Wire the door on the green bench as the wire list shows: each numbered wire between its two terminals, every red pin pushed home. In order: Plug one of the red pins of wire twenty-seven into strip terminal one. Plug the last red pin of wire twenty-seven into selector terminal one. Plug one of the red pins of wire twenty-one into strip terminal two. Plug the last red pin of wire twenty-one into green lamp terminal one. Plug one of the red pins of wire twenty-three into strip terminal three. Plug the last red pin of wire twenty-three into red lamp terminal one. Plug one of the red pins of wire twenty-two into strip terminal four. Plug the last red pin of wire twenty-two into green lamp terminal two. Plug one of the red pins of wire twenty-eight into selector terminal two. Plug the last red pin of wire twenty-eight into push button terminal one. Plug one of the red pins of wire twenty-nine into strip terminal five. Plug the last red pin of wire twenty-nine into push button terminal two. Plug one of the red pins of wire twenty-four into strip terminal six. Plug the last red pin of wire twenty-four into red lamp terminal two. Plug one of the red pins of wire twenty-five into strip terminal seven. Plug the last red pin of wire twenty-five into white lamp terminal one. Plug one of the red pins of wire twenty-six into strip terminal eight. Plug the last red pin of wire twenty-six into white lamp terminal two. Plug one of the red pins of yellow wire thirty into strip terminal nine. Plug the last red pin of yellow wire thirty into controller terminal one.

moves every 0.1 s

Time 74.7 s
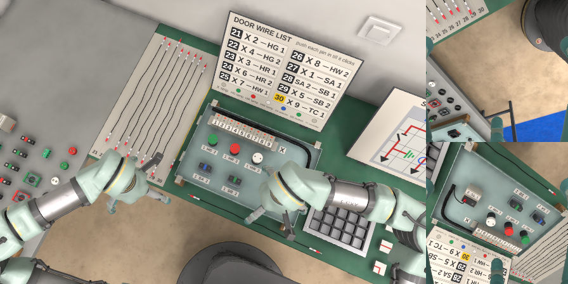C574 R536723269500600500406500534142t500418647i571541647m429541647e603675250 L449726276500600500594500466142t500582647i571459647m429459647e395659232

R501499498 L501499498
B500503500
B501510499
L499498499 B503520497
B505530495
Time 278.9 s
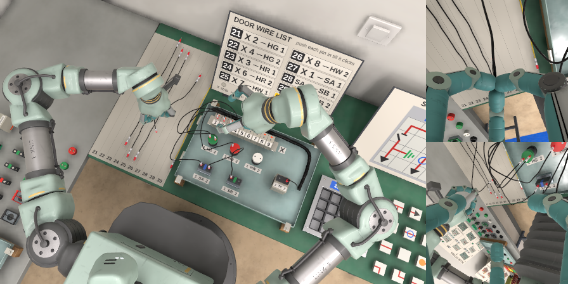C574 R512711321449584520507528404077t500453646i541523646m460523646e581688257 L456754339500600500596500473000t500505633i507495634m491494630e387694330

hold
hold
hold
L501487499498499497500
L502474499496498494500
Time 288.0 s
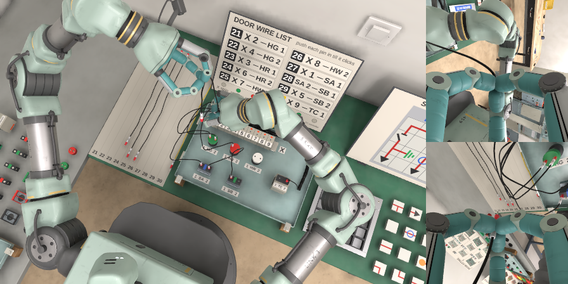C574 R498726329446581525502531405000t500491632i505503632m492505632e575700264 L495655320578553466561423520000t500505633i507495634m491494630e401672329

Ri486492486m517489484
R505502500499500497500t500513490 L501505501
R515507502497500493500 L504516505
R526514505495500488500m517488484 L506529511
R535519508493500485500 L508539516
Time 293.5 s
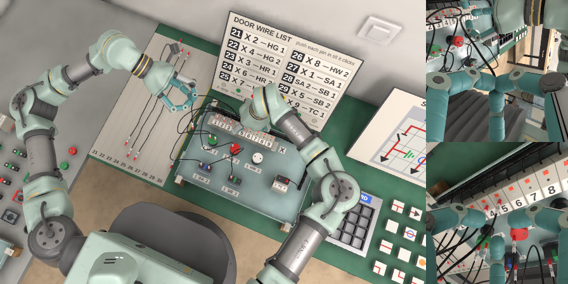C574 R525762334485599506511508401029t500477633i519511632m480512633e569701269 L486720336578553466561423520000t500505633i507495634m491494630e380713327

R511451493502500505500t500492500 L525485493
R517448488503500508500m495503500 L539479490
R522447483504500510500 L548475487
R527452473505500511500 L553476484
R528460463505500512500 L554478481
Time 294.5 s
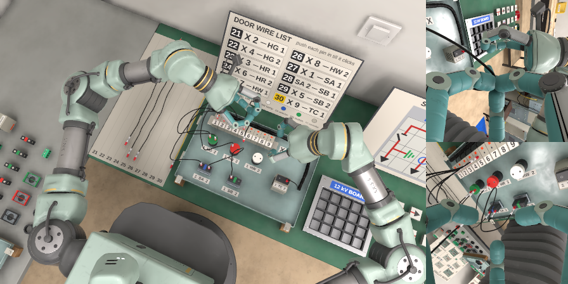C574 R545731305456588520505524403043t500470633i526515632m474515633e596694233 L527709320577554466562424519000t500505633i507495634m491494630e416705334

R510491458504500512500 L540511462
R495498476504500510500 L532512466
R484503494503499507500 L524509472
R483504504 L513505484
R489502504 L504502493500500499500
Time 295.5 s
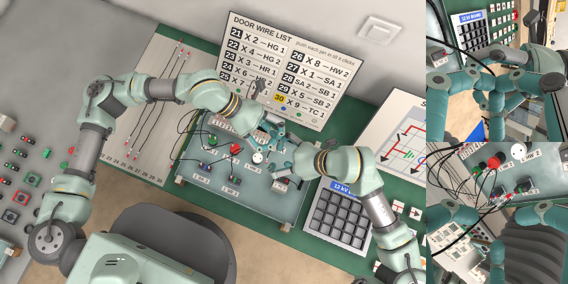C574 R543731298446581523503530405043t500470633i526515632m474515633e600700221 L540713307578553466561423519000t500505633i507495634m491494630e429708332

R498499501 L497499500
L497499501
hold
hold
L498498499
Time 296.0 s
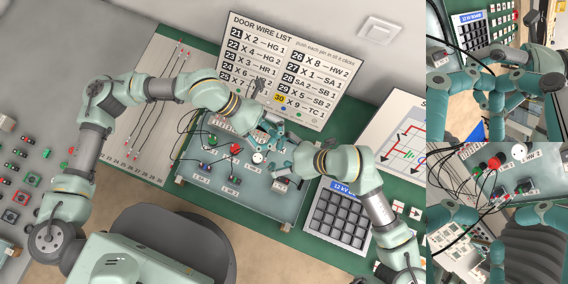C574 R542731298446581523503529404043t500470633i526515632m474515633e600700221 L540713308578553466561423519000t500505633i507495634m491494630e429708332

hold
hold
hold
hold
R494510502495501502500t500501500i498498500m503498500
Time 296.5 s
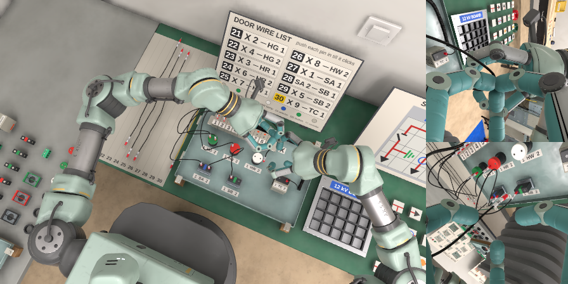C574 R542731298446581523503529404043t500470633i526515632m475515633e600700221 L540713308578553466561423519000t500505633i507495634m491494630e428708332

R490521505491501504500t500503500i496497500m504497500
R486528507489500505500t500503500
R485525507492500504500t500504499i498499499m503498499
R483520506t500510496i490495494m510494494
R482515504t500502499i497498499m503498499
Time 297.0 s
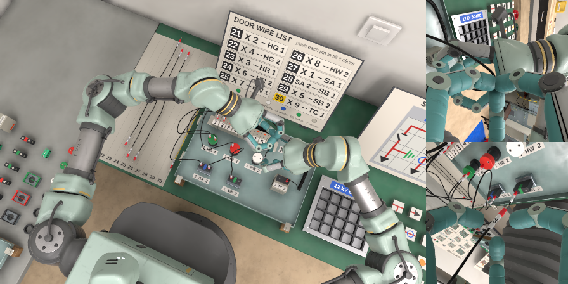C574 R537742301441580514501518402025t500478630i518510629m483510630e598705228 L540713308578553466561423519000t500505633i507495634m491494630e428708332

R487509502t500505498i491495496m508495496
R493503500t500496502i505503503m495503503
R497499500500500500500t500497502i505503503
hold
hold
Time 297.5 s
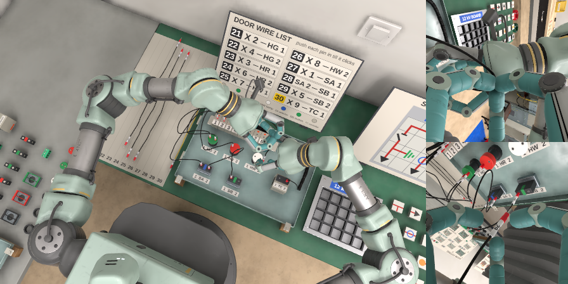C574 R534744302441580514501518402032t500475632i521512632m479512632e597706229 L540713308578553466561423519000t500505633i507495634m491494630e428708332

R498499500t500502500m500500501
R497500500t500506498i495497498m505497498
Rt500504500i498499500m503499500
R497500500t500504501i497498501m504498501
Ri497498501m503498501
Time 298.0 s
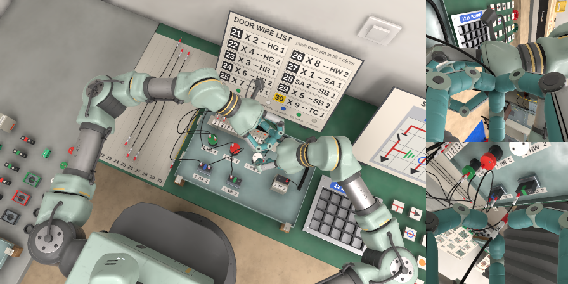C574 R534744302441580514501518402024t500481633i518511632m483510633e597707230 L540713308578553466561423519000t500505633i507495634m491494630e428708332

Rt500503500m504498500
Rt500504500i496498500m505497500
Rt500504500i496498500
Rt500504500i496498500m504497500
Rt500504500i496497500m505497500
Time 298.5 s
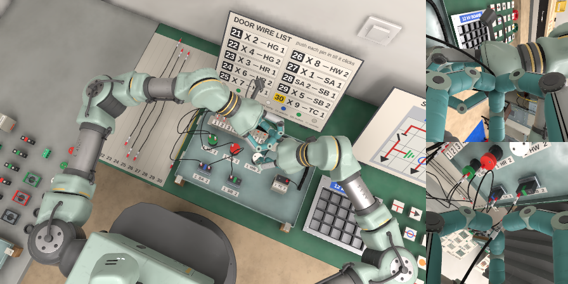C574 R534744302441580514501518402011t500486633i513507633m489506633e597707230 L540713308578553466561423519000t500505633i507495634m491494630e428708332

Rt500504500i496497500m505497500
Rt500504500i496497500m505498500
Rt500499500i495498500m501500500
Rt500499500i495498500m500500499
Rt500505497i494497496m507495495
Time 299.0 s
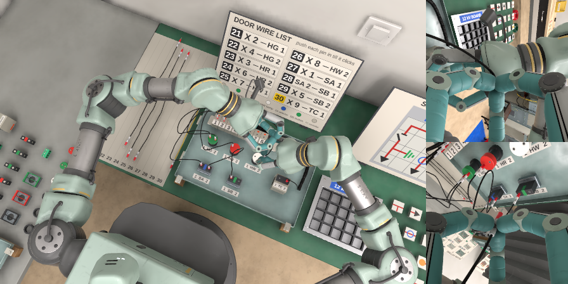C574 R534744302441580514501518402004t500488633i507504633m492505633e597707230 L540713308578553466561423519000t500505633i507495634m491494630e428708332

Rt500513491i487492487m516490486
Rt500515489i485491484m519489483
R497499498499500499500t500513491 L496500498
R491502493499499493500m517489484 L484507495
R483506488498499487500 L469516492
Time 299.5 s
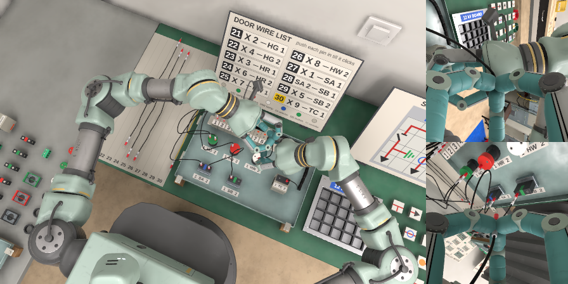C574 R533745301445582513502517401000t500490632i506503632m494504632e597706230 L537715307578553466561423519000t500505633i507495634m491494630e427708332

R476509484498499482500 L457523489
R474510483497499481500 L453526488
R475512482497498481500 L454527488
R478514483498499482500 L457529489
R481518485498499483500t500513490i484492484m518489483 L460533490
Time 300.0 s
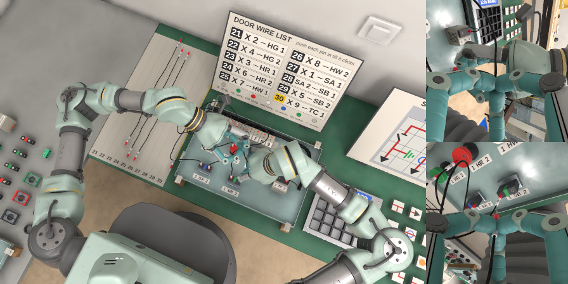C574 R523751293470595509508512401000t500490632i506503632m494504632e593701239 L518727303578553467560423519000t500505633i507495634m491494630e408718332

R484521488498499485500 L463537493
R488525491498499489500 L467541496
R492527493499499492500 L471542500
R495528496499500494500 L475541501
R497526497500500496500 L479537501
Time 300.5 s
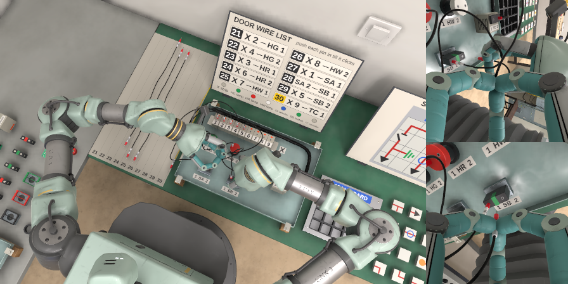C574 R519763290484599506510508401000t500490632i506503632m494505632e588702248 L504745302578553466561423519000t500505633i507495634m491494630e391729326

R498517498 L487525500
R500507499500500499500 L494512500
hold
R500499499 L500499499
hold
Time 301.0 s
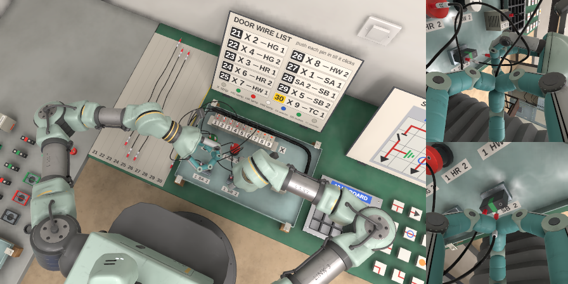C574 R519767290486599506510508401000t500490632i506503632m494505632e587704249 L502751302578553466561423519000t500505633i507495634m491494630e387732324

hold
hold
hold
R501499498 L501498498
hold
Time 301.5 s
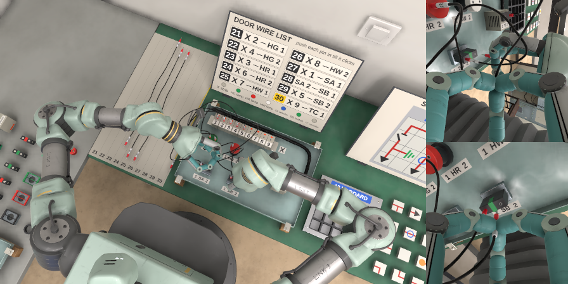C574 R519767290486599506510508401000t500490632i506503632m494505632e587704249 L502750302578553466561423519000t500505633i507495634m491494630e387732324

hold
hold
hold
R501503500499500499500
R502507500498500497500
R501509500497500497500
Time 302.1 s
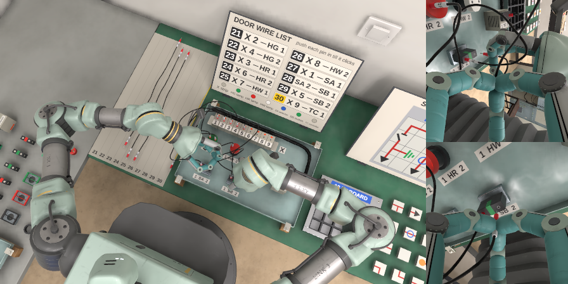C574 R520768290488599505511506401000t500490632i506503632m494505632e587705250 L502750302578553466561423519000t500505633i507495634m491494630e387732324

R499508499497500497500
R498506498i483493484
R498504498499500499500
R498503498 Lt500499498i497503497m499500500
R497503498 Lt500507499i503499498m496499501
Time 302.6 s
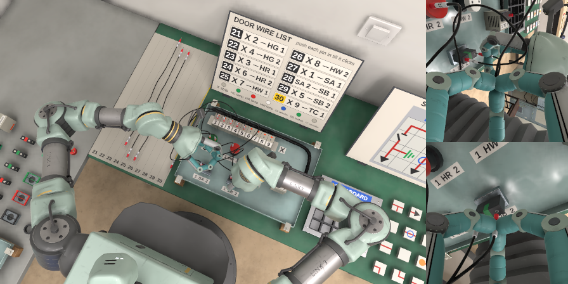C574 R519771290489599502511503401000t500491632i506503632m494505632e585706252 L502750302578553466561423519001t500505633i507495633m490494630e387732324

R498503498 Lt500512500i507497499m495498502
R499504498 Lt500511500i508496500
R501506499 L499498500t500506500i505497501m497498501
R501508500t500512491i485493485m517489483 L497497500
R500511500t500514489i483491483m519488480 L489492504
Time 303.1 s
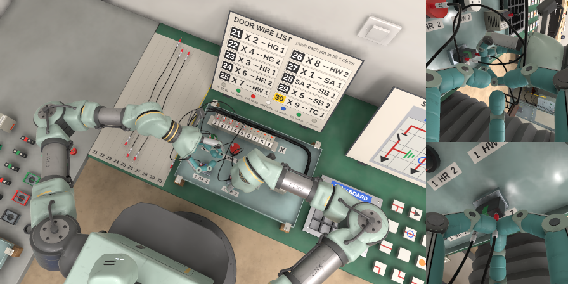C574 R519773290489599502511503401000t500491631i506504631m494505632e585707252 L502750302578553466561423519018t500517633i514492633m485492632e387732324

R500514499t500516488i481490481m521486478 L479486508500499500500
R500514499t500517487i479489479m523485476 L466482517499496502500
Ri480487478 L458483522497492505500
Rt500517487 L458490525496488509500
L463498524495485511500
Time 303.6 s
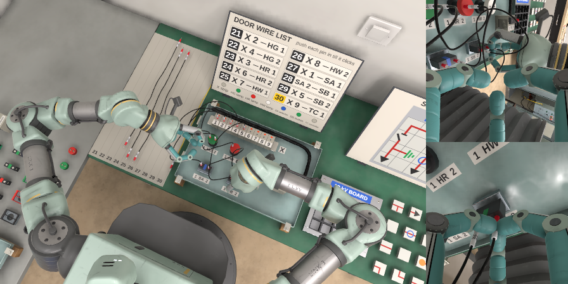C574 R519775290490599503511504401001t500491631i506505631m493505632e585708252 L486744311577557473563428528018t500517633i514491633m485491632e373725321

L468504523494483512500
L470506523494482513500
L471507523494482513500
L472507523495482513500
L472508522495482513500
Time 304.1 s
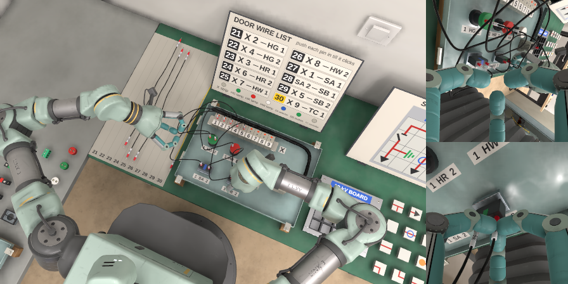C574 R519775290489599503511504401001t500491631i506504631m493505632e585708252 L472748322571570488564444552018t500517633i514491633m485491632e363718317

L472507522495482513500
L472508522495482513500
L472507523495482512500
L472507523494482512500
L472507522494482512500
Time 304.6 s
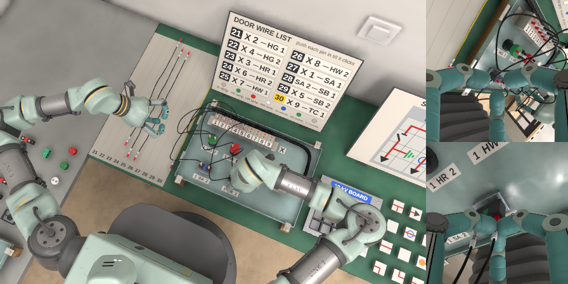C574 R519775290490599502511504401001t500491631i506504631m493505632e585708252 L459752333558581499556461573018t500517633i514491633m485491632e358714314

L473508522495482513500
L474509522495482513500
L476509521495482513500
L477509521495482513500
L478510520494482513500
